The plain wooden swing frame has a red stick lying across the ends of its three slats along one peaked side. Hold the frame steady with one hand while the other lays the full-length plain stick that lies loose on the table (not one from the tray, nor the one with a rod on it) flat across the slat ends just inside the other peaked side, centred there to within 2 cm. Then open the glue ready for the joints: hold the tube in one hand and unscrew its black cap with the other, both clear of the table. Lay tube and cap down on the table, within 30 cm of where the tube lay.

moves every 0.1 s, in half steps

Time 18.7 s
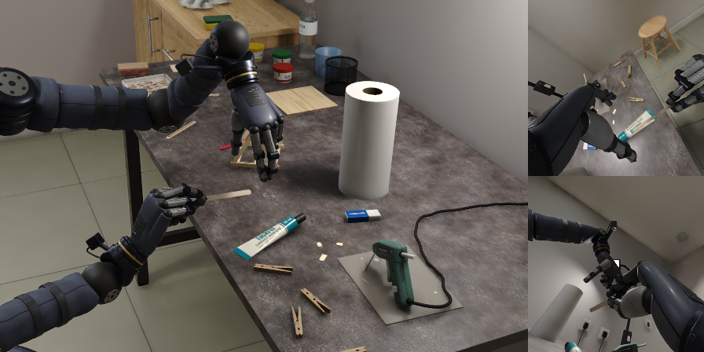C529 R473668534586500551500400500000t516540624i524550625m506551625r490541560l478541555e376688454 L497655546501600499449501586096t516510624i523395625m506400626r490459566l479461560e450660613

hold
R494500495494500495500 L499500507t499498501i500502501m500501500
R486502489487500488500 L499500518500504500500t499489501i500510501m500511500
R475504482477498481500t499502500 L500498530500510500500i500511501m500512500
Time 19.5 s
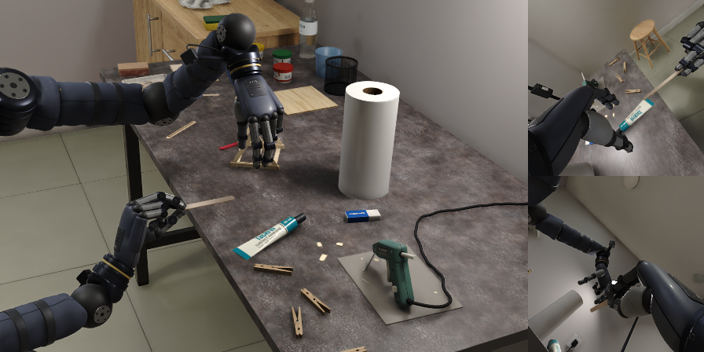C529 R464669527584494553473409532000t515540624i523550625m506551625r490541560l478541555e374678440 L497655558500600499459501591067t515496627i523413626m506413625r490459566l479461560e446659620

R464506471464496469500t500506498m500497498r500501498l501500498 L499498551500516500500t500499498i500510500m500512500
R474504478472496477500i499497499m500496498r500501497l500501498 L500500552501516501500t500493499i500505500m500505500
R484502488481498485500t500507497m500495497l500501498 L500500552501516501500t500491500i500505500m500505500
R491500495t500505498m500496498l500501498 L500500552500514500500t500490500i500504500
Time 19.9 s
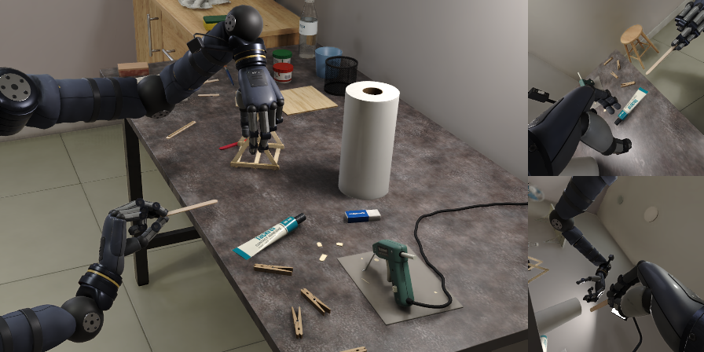C529 R458670522582491556457425550000t516541624i523550625m506550625r490543557l478541552e372671432 L497654569500600500470500596053t515491625i523422626m506423625r490459566l479461560e443657626

Rt499503499i500498499m500497499l500500499 L500500552500514500500t500500499i500501500m500501500e482482527
Rt499502499i500499499m499498499r500500501l500499501 L500500552500516500500t500496499i500504499m500504499r500500499l500500499e477474533
Rr500499502l501499502 L500500552500516500500t500498500i500501500m500501500r500501500l500501500e482472527
Ri500499500l501499502 L500500552500514500500t500494500l500501500
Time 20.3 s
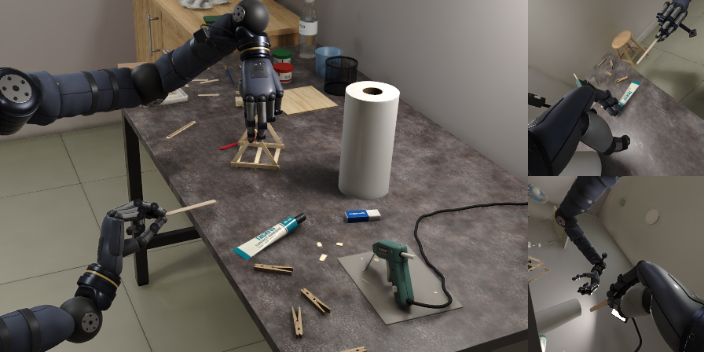C529 R457670522582491557457425550000t515540624i523550625m506550625r490542558l478541552e372671432 L497655581500600499482501598044t515486624i523426625m506427625r490460565l479461559e439652632

Rr500499502 L500500552501514501500t500499500r500500501l500500501e486480517
L499502551501514501500t500495500i500502500m500501500r500500499l500499499e485476519
R500500500 L500504550501514499500t500497500i500500499m500499500r499500500l500499500
L500510547501512499500t500496500i500502500m500501500l500500499
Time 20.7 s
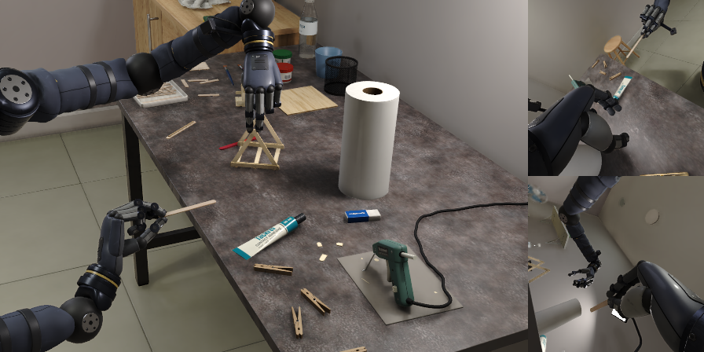C529 R457670522582491557457425550000t515540624i524550625m506550625r490541560l479540554e372671432 L497655592500600500492500600040t515481624i523427625m506427625r490460565l479461559e436648636

L500514544500510500500t500499500i500499500m500499500r500500501l500500501
L500516541500510500500
L500516538501510501500
L500518538501510501500
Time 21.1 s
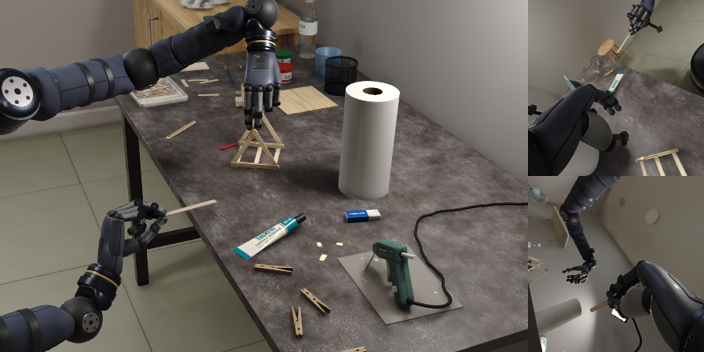C529 R457670522582491557457425550000t515540624i524550625m506550625r490541560l479540554e372671432 L498658601500600500500500600039t515480624i523426625m506426625r490460566l478461560e434647638

L500518538500510500500
L500518541500510500500
L498518540500510500500l500500499
L498518537501510499500
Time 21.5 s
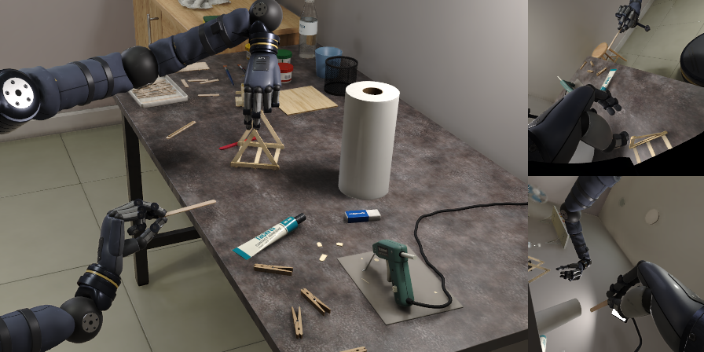C529 R457670522582491557457425550000t515540624i524550625m506550625r490541560l479540554e372671432 L498662609500600499507501600039t515480624i523426625m506426625r490460566l478461560e433646639

L498514534503508500500
L499510524501506501500
L500506514e500496500
L500504508500502500500e496490504
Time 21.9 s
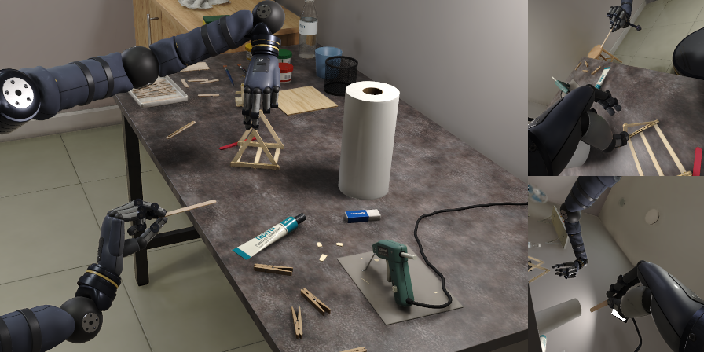C529 R457670522582491557457425550000t515540624i524550625m506550625r490541560l479540554e372671432 L498665615500600500512500599039t515480624i523426625m506426625r490460566l478461559e433645639

Le499496501
hold
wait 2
L499498499
Lt500496500i500504500m500504500
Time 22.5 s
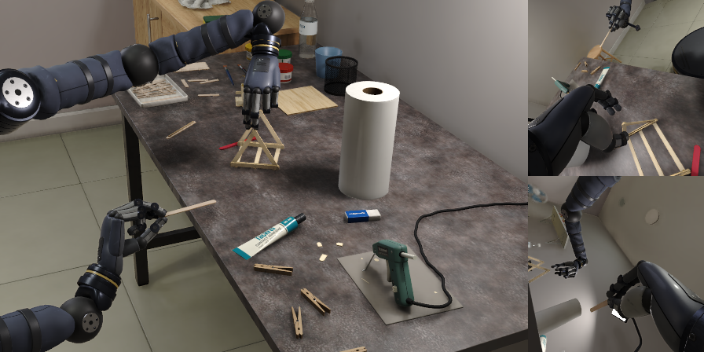C529 R457670522582491557457425550000t515540624i524550625m506550625r490541560l479540554e372671432 L498665616500600500513500599040t515480624i523426625m506426625r490460566l478461559e432645639

L500504500i500505500m500505500
L500510500t500496500i500505500m500505500e493488507
L500518500t499496500i500505500m500505500e486478512
L500524500t499496500i500505500m500505500
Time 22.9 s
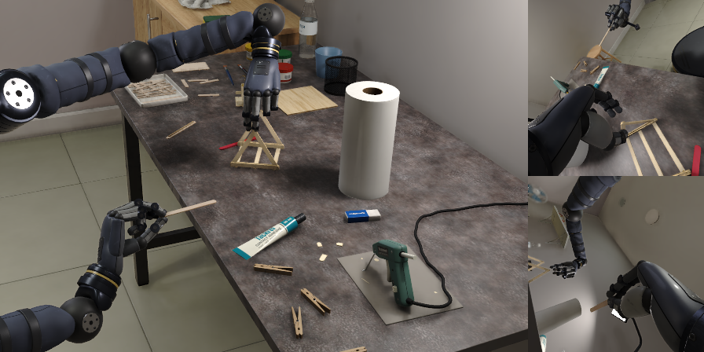C529 R457670522582491557457425550000t515540624i524550625m506550625r490541560l479540554e372671432 L498668616500600500513500599030t515476624i523432625m506431625r490460566l478461559e431642641

L500528500i500505500m500505500
L500528500t500496500i500505500m500505500
L500522500t500496500i500505500m500505500
L500514500t500496500i500505500m500505500
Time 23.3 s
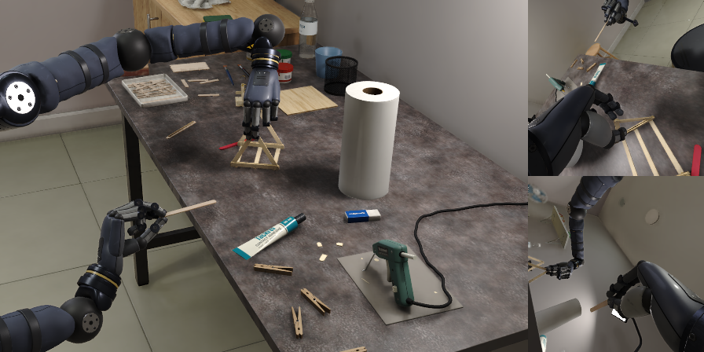C529 R457670522582491557457425550000t515540624i524550625m506550625r490541560l479540554e372671432 L498673616500600500513500599019t515471624i524438626m506438625r490460566l478461559e428637643

L500508500t500496500i500506500m500505500
Lt500496500i500506500m501505500
Lt500496500i500506500m501505500
Lt500495500i500506500m500505500
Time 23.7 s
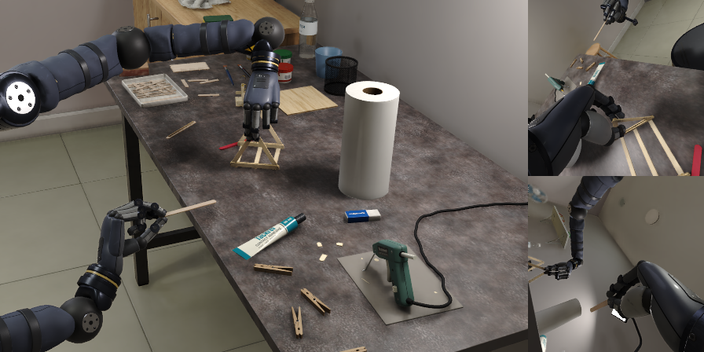C529 R457670522582491557457425550000t515540624i524550625m506550625r490541560l479540554e372671432 L498675616500600500513500599009t515467624i524444626m506443626r490460566l478461559e428636643

Lt500495500i500505500m500506500
Lt500495500
Lt500497500m500501499
Lt500495498i499504498m499503498r500500499
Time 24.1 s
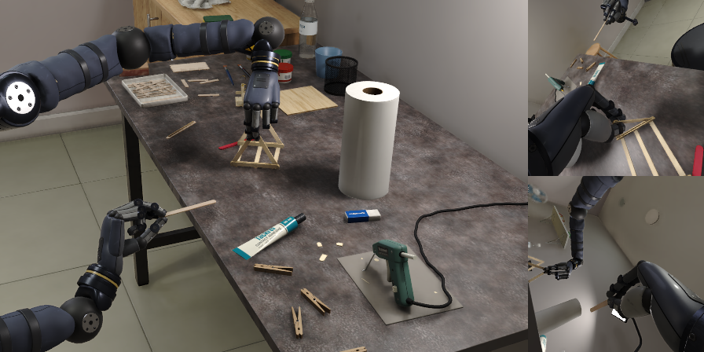C529 R457670522582491557457425550000t515540624i524550625m506550625r490541560l479540554e372671432 L498674616500600500513500599001t515464625i524449626m507447626r490460566l478461559e428636643

Lt501489496i498506498m499505497r500500497l501500498
Lt502486494i498508497m499507496
Lt502486495i498507497r500500497l501499497
Li498508497m500508496r500500497
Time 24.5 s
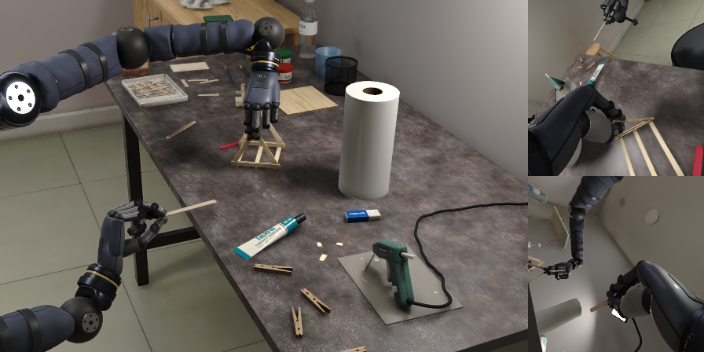C529 R457670522582491557457425550000t515540624i524550625m506550625r490541560l479540554e372671432 L498674616500600500513500599000t515462624i523450626m506448625r490460563l479460557e428636643

Lt502486495m500507497r500500497l500500498
L500496500r500500497l500500498
L500490500
L501482499r500500497l500499498
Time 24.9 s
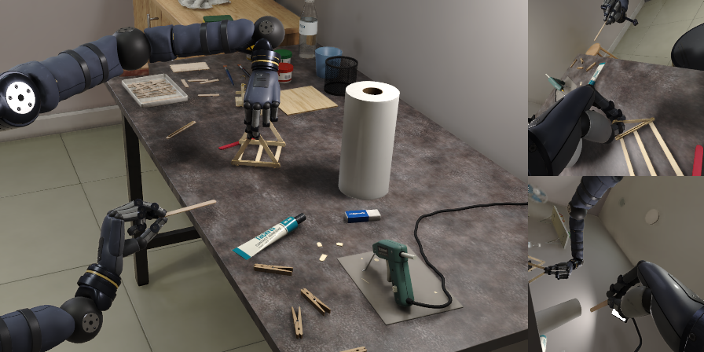C529 R457670522582491557457425550000t515540624i524550625m506550625r490541560l479540554e372671432 L498674616500600500513500599000t515462624i523450626m507448625r490460560l479460555e428636643

L500478500
L499476499
L499476499t501486495r500499498l500499498
L500482500
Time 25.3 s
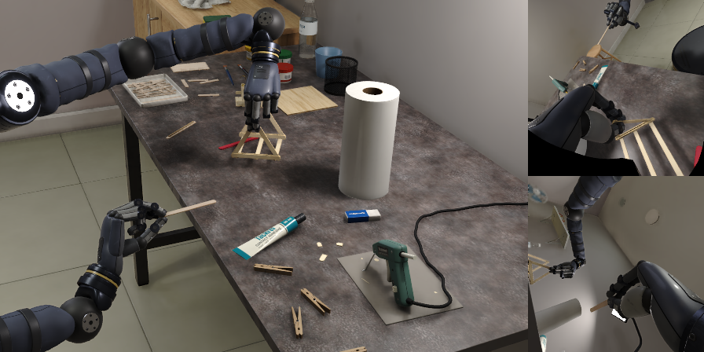C529 R457670522582491557457425550000t515540624i524550625m506550625r490541560l479540554e372671432 L498669616500600500513500599000t515462624i523450626m507448625r491460558l479459553e430642641

L500488500e506504497
Lr499499499l500500499e499494501
L497496500
hold
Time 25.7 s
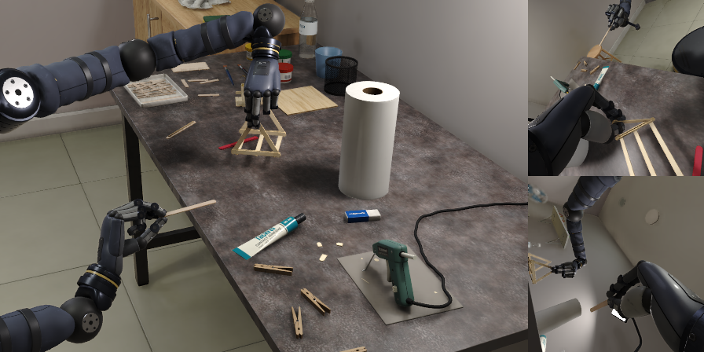C529 R457670522582491557457425550000t515540624i524550625m506550625r490541560l479540554e372671432 L498667616500600500513500599000t515462624i523450626m507448625r490459556l478458551e431642641

L500500500i499507497r500498500
hold
L498496493500498500500
L500492486500496500500
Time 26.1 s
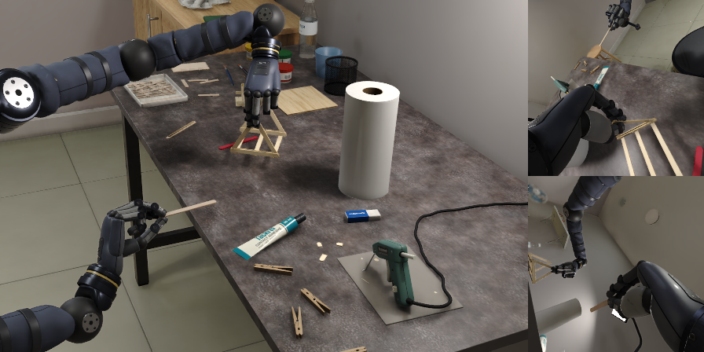C529 R457670522582491557457425550000t515540624i524550625m506550625r490541560l479540554e372671432 L498667616500600500513500599000t515462624i525451625m507448625r490457556l478458551e431642641

L499488475500492500500
L500484465500490500500
L500478453500486500500
L501474443497482500500
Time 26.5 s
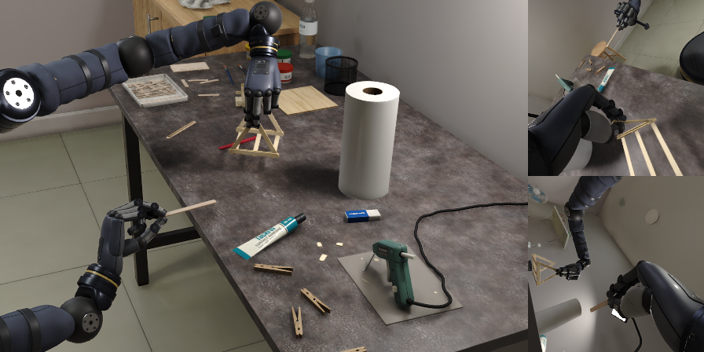C529 R457670522582491557457425550000t515540624i524550625m506550625r490541560l479540554e372671432 L498664609500600500506500600000t515462624i525451625m507448625r490457556l478458551e430640641

L500472439497482500500
L499472436497482500500
L502476433499480501500
L505480433500480500500
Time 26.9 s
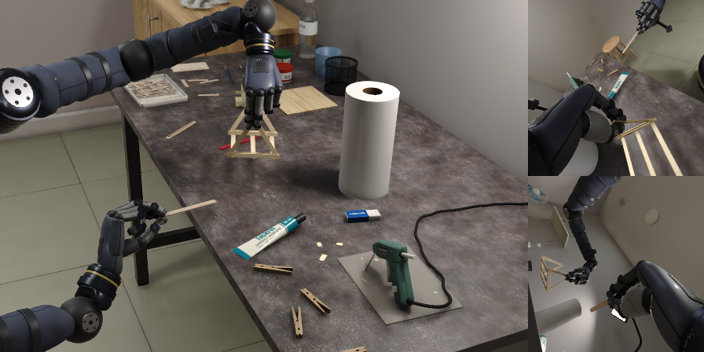C529 R457670522582491557457425550000t515540624i524550625m506550625r490541560l479540554e372671432 L498658596499600499492501600000t515462624i525451625m507448625r490457556l478458551e432643640

L506484432499480499500
L505488431497480500500
L505492431499482501500t502486495i497506498m499508496r500500499
L508496430499482501500
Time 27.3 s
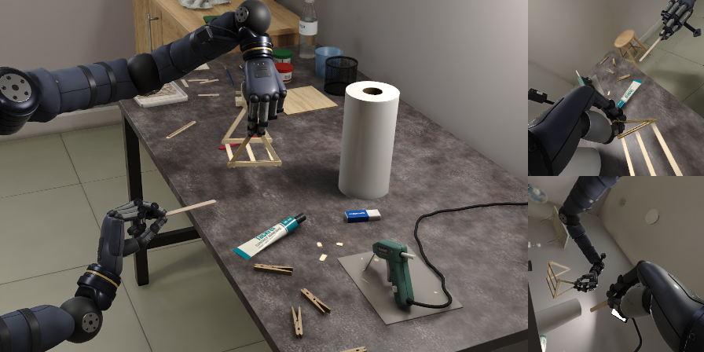C529 R457670522582491557457425550000t515540624i524550625m506550625r490541560l479540554e372671432 L499655579499600498476502597000t515462624i525451625m507448625r490457556l478458551e438649634

L509498429497480500500
L508498430499480499500
L508496430500482500500
L506496429499482501500
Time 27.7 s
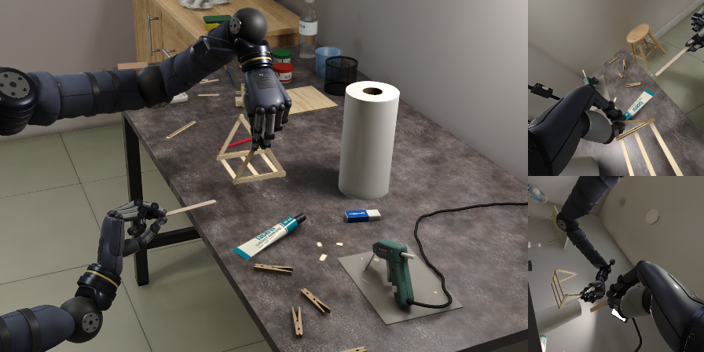C529 R457670522582491557457425550000t515540624i524550625m506550625r490541560l479540554e372671432 L501654563499600497462502592000t515463624i524451625m507449625r490457556l478458551e444653626

L502498433499482501500
L497496439499486499500
L493494444499488499500
L488496448500490500500
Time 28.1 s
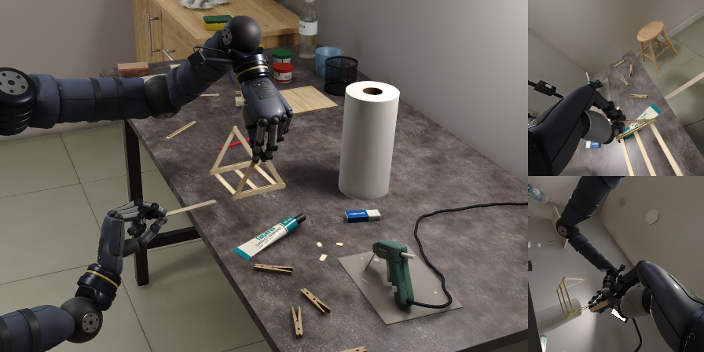C529 R457670522582491557457425550000t515540624i524550625m506550625r490541560l479540554e372671432 L501654550499600496451503587000t515463624i524451625m507449625r490457556l478458551e449655618

L487496458500494500500
L488496469500496500500
L491496480499496499500
L495498487
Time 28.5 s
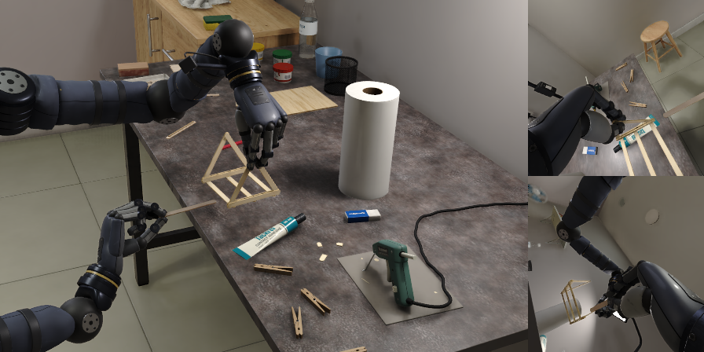C529 R457670522582491557457425550000t515540624i524550625m506550625r490541560l479540554e372671432 L498653543499600496448503585000t515463624i524451625m507449625r490457556l478458551e451656614

L498500493
hold
hold
hold
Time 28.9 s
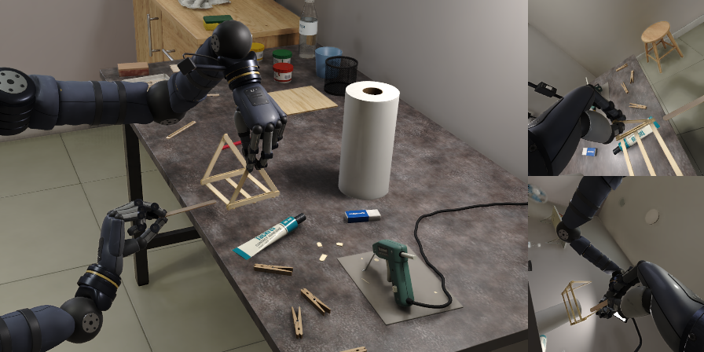C529 R457670522582491557457425550000t515540624i524550625m506550625r490541560l479540554e372671432 L498653541500600496448504585000t515463624i524451625m507449625r490457556l478458551e451656614

R507502510499502499500
R519504521497504500500
R535506533499504501500
R548506537500506503500e535504547
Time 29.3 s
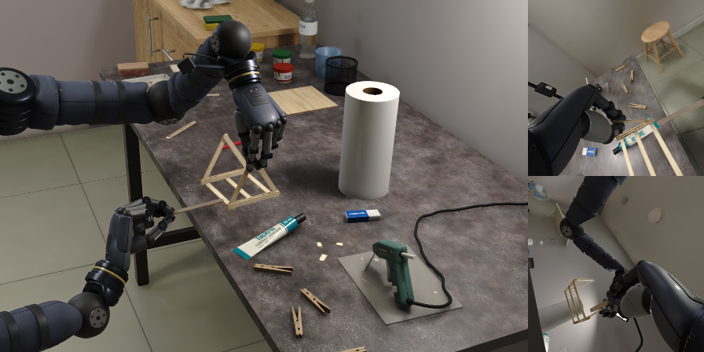C529 R462671526583492555458425552000t515540624i524550625m506550625r490541560l479540554e375672436 L498653541500600496448504585000t515463624i524451625m507449625r490457556l478458551e451656614

R554504539500504500500t498503499l500500501
R556502536
R555502532e529514563
R550502528e523520563
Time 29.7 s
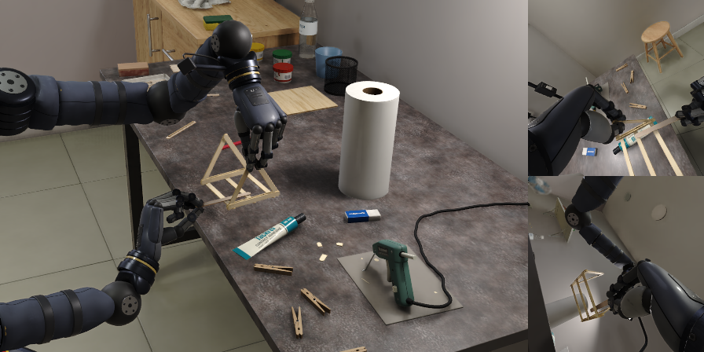C529 R474672534584491554458426552000t515540624i524550625m506550625r490541560l479540554e383673450 L498653542500600496448504585000t515463624i524451625m507449625r490457556l478458551e451656614

R539504520e519510550
R529506513e514502538
R521506506
R516504504
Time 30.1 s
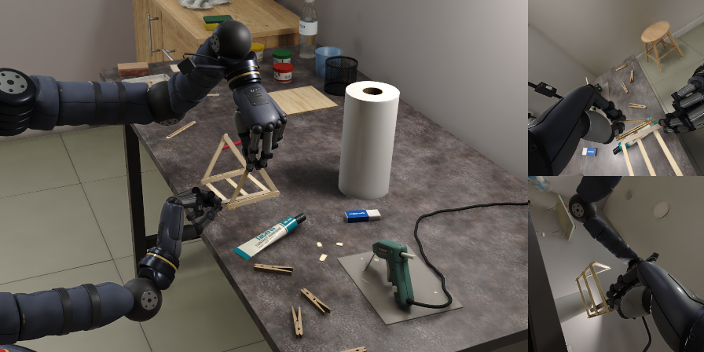C529 R481673538584491554459425552000t515540624i524550625m506550625r490541560l479540554e386674459 L498653541500600496448504585000t515463624i524451625m507449625r490457556l478458551e451656614

R510504501
R504502501
hold
R500500500
hold
Lt502485495i499505498
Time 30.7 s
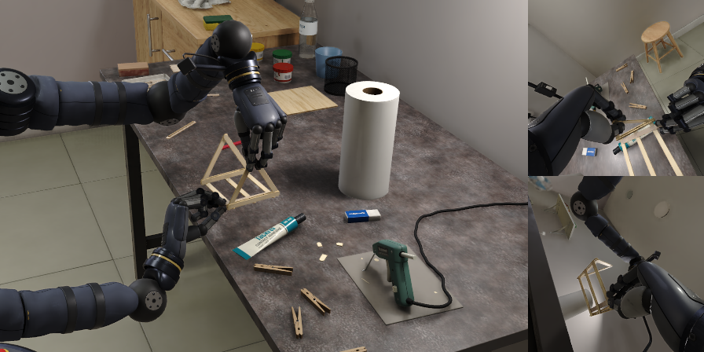C529 R482674538584492554459425553000t515540624i524550625m506550625r490541560l479540554e387674461 L498653541500600496448504585000t515463624i524451625m507449625r490457556l478458551e451656614

Rt499502500m500499500
Rt500501500
Rt500499500i500501500m500501500
Rt500498500i500503500m500502500
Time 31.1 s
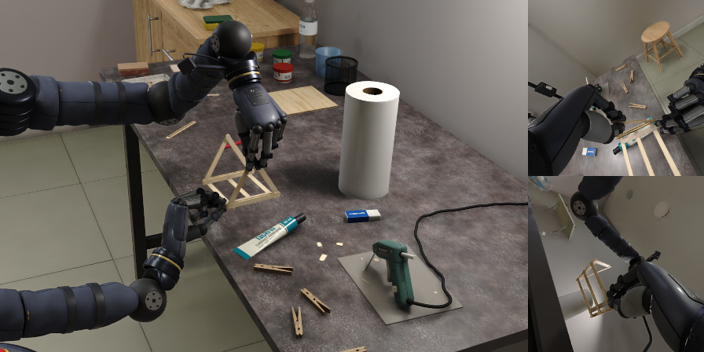C529 R482674538584492554459425553000t515540624i523550625m506551625r490541560l479540554e387674461 L498653541500600496448504585000t515463624i524452625m507449625r490457556l478458551e451656614

Rt500496500i500504500m500504500
Rt500495500i500505500m500505500
Rt500494500i500509500m500508500r500500502l500500502
Rt500497500m500507500l500498503
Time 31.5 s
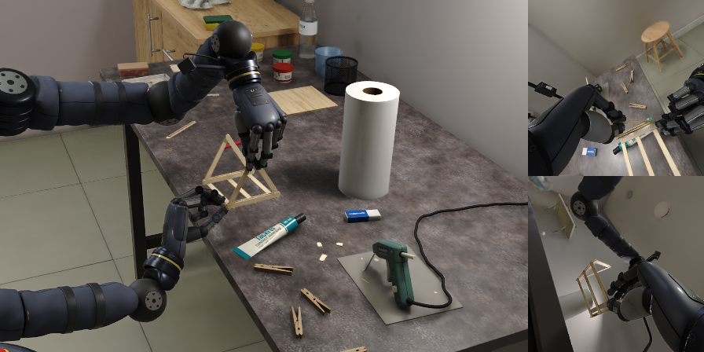C529 R482674538584492554459425553006t515535624i523556625m506556625r490541560l478540555e387674461 L498653541500600496448504585000t515463624i524452625m507449625r490457556l478458551e451656614

Rt500498500
Rr500500502l501499503
Li499503499
R497500497r500500502
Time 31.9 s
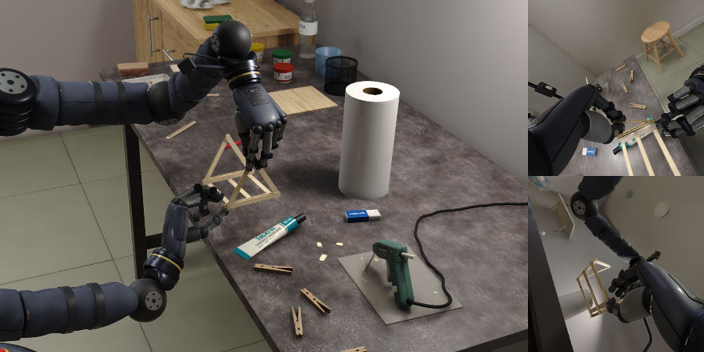C529 R482674538584492554459425553013t515533624i523561625m506561625r490541563l479539559e387674461 L498653541500600496448504585000t515463624i524451625m507449625r490457556l478458551e451656614

R491500495r499500502
R483500489l500500501 L497498500501500501500
R475498485
R467498480r500499501
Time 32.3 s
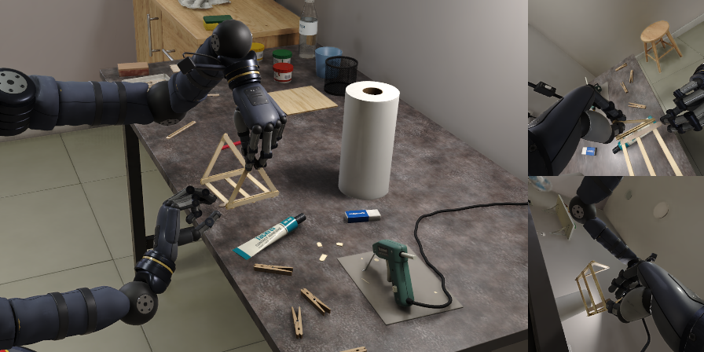C529 R478674535584492554459425553013t515533624i523561625m506561625r490541565l479539560e385675456 L498653542499600496448503585000t515463624i524451625m507449625r490457556l478458551e451656613

R461500477
R465500481
R476500488
R487500493
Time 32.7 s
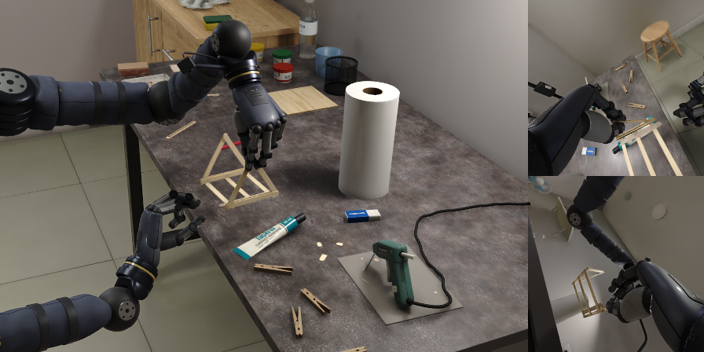C529 R472674532584492553459425553013t515533624i523561625m506561625r490540566l479539560e380677448 L498653542499600496448503585000t515463624i524451625m507449625r490457556l478458551e451656613

hold
L500500500
hold
R499498499t500494500i500505500m500505500
R490494493500500503500t500492500i500507500m500507500 L500500508500502500500
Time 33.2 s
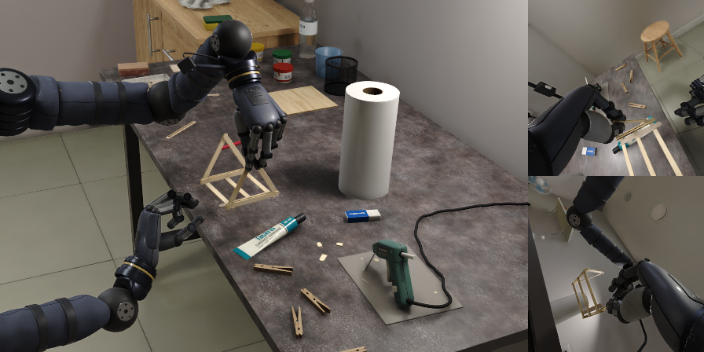C529 R471674531584492554459425553015t515532624i523562625m506562625r490540566l479539560e380677447 L498653542499600496448503585000t515463624i524451625m507449625r490457556l478458551e451656613

R477488487499502504500 L501500517500504500500
R458480474499504507500e466496446 L498502531500508500500
R442472465500504511500e450496431 L497502544500512500500
R432462458504508525500e431510427 L499502557500514500500
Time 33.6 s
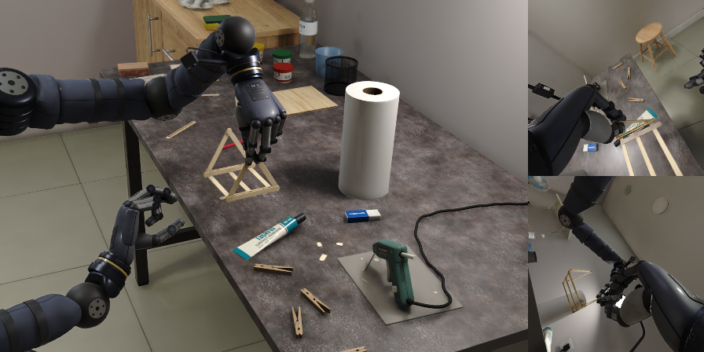C529 R461669525586499551467422554028t515525624i523568625m506568625r490540566l479539560e372677436 L498653550499600496454503589000t515463624i524451625m507449625r490457556l478458551e449655618

R434456460507512537500e419528437 L499504562500516500500
R448462470510510536500e431542468 L499504551500514500500
R467472483511508532500e448558503 L500502535501510499500
R478478491509508531500 L501502528501506499500t503484494
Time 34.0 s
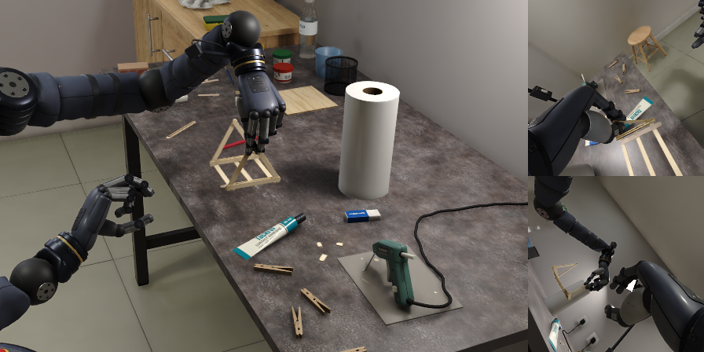C529 R452662519587519544494413550028t515525624i523568625m506568625r490540566l479539560e357686429 L498654560500600496462503593000t515463624i524451625m507449625r490457556l478458551e444654625

R480478492508508529500 L499502527500506500500
R477476489509508531500 L500500530500508500500
R477472481513514545500e483586624 L500502538501510501500
R477468472516518559500e515534583 L499504545501512501500e481484526
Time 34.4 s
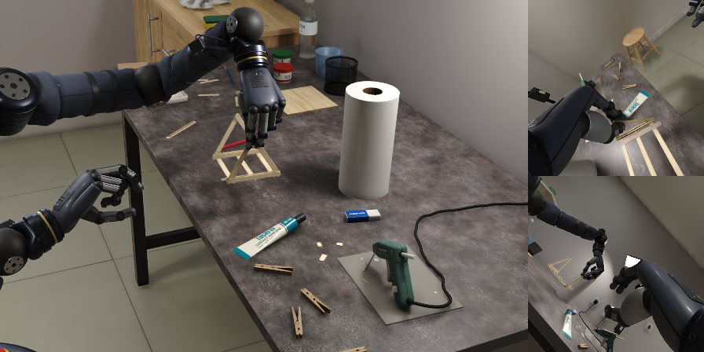C529 R446657516582541541524412541028t515525624i523568625m506568625r490540566l479539560e350708452 L498655567499600497469503595000t516462624i524450625m507449625r490457556l478458551e442653629

R476462467519522567500e546486527 L499504551500512500500e478480529
R472454468524524574500e575438469 L500502558501514499500
R471452467528528581500e593392428 L501504564501516499500
R472456468529532583500e589362417 L501506566500518500500
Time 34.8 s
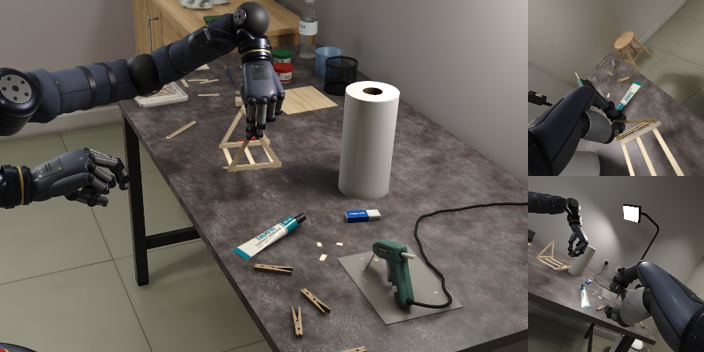C529 R440650509560570538568430521028t515525624i523568625m506568625r490540566l479539560e364697448 L498655578499600497478503597000t516462624i524450625m507449625r490457556l478458551e437649635

R474462473531538578500e573352428 L498506567500518500500
R481472479533550570500e555358445 L498510564501516501500
R488480486533562561500e544364462 L498514561503516500500
R494490492533572553500e536364476 L499520557501516499500
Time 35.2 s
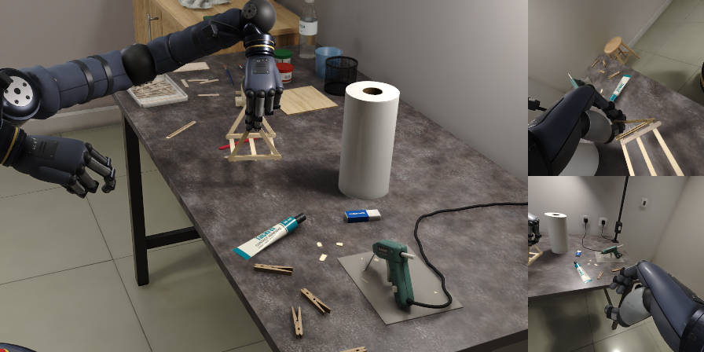C529 R435644505532585542593480471028t515525624i523568625m506568625r490540566l479539560e377666435 L498658594499600498492502600000t516462624i524450625m507449625r490457556l478458551e433644639

R499496499533578544500e528362488 L499524554500514500500
R500498500530582542500e521364504 L499526551500512500500
R501498499530582542500e517368516 L499528548503512500500
R500498500530582542500e508372524 L499528548503512500500e490478507
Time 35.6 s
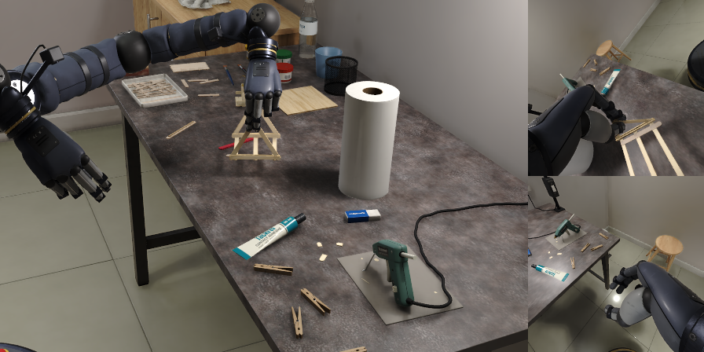C529 R435644505531585543559518421028t515525624i523568625m506568625r490540566l479539560e382637435 L498664605499600498502502600000t516462624i524450625m507449625r490457556l478458551e429638642

R500498500530584542500e501380528 L499528545500512500500e494492503
R501498501531584540500e492390531 L500530538500510500500e499498501
R501498501531582540500e485396533 L500528533500508500500e499498501
R499498499531580543500e480406533 L498526523501506501500
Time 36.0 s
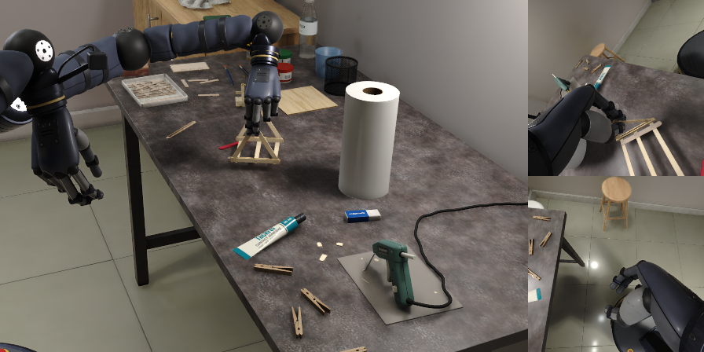C529 R435643505532585542493546412028t515525624i523568625m506568625r490540566l479539560e380613442 L498671613499600498509502600000t516462624i524450625m507449625r490457556l478458551e428637643

R499498499530578542500e476408538 L499520513
R499500501527570536500e458388551 L499518504501502499500
R497500500524560530500e451390561 L499512501
R499496499518544522500e465426552 L499506501500500500500
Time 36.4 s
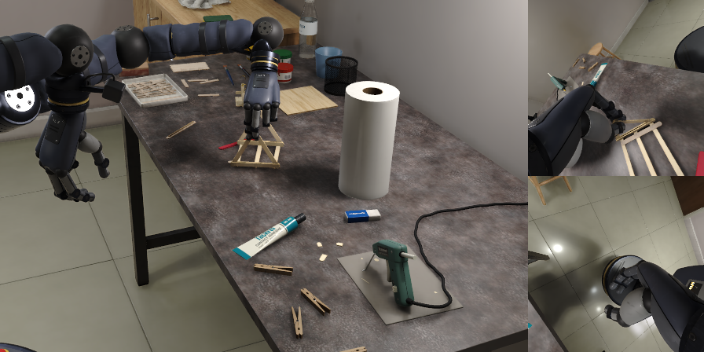C529 R435643505532585542441553438028t515525624i523568625m506568625r490540566l479539560e372590453 L498674615500600498511502599000t516462624i524450625m507449625r490457556l478458551e427636643

R500496497512526514500e483462533
R501502499504512507500 L501502496
hold
R497500500
